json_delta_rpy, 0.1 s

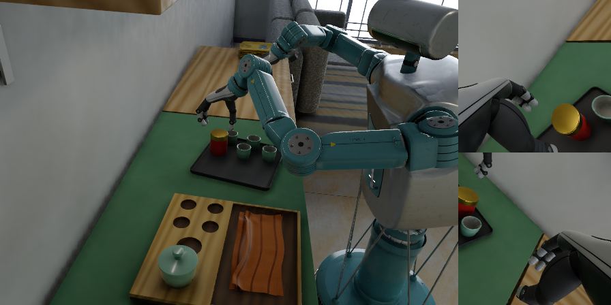R 530 -280 151, 0 0 -100, 100 0 0, 39, tips 15 20 125, 21 74 125, 4 74 125. L 641 -19 128, -1 0 -100, -97 25 1, 70, tips 15 -4 124, 22 -89 125, 4 -89 125. Base. Camera 539 1007 659, 5 -85 -52, -99 -10 6

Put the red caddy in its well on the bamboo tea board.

{"left": {"position": {"x": -0.5, "y": -7.7, "z": -8.2}}}
